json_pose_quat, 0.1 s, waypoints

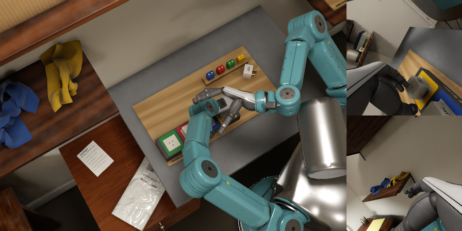R 423 126 1325, 35 89 -30, 93 -36 1, 96, tips 15 -12 123, 21 106 124, 4 106 125. L 475 -50 967, 27 -14 -95, 45 89 -1, 39, tips 15 -19 124, 21 -73 126, 4 -73 126. Base. Camera 214 528 2421, 25 -29 -92, -83 -56 -4
{"right": {"position": [0.423, 0.126, 1.325], "rotation": [0.331, -0.665, -0.457, -0.489], "gripper": 0.096, "thumb": [0.015, -0.012, 0.123], "index": [0.021, 0.106, 0.124], "middle": [0.004, 0.106, 0.125]}, "left": {"position": [0.475, -0.050, 0.967], "rotation": [0.149, 0.227, 0.962, -0.039], "gripper": 0.039, "thumb": [0.015, -0.019, 0.124], "index": [0.021, -0.073, 0.126], "middle": [0.004, -0.073, 0.126]}, "base": [0.000, 0.000, 0.000]}

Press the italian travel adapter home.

{"right": {"position": [0.423, 0.126, 1.326]}, "left": {"position": [0.472, -0.054, 0.967], "rotation": [0.130, 0.243, 0.960, -0.045], "gripper": 0.030, "thumb": [0.015, -0.023, 0.124], "index": [0.021, -0.066, 0.126], "middle": [0.004, -0.067, 0.126]}}
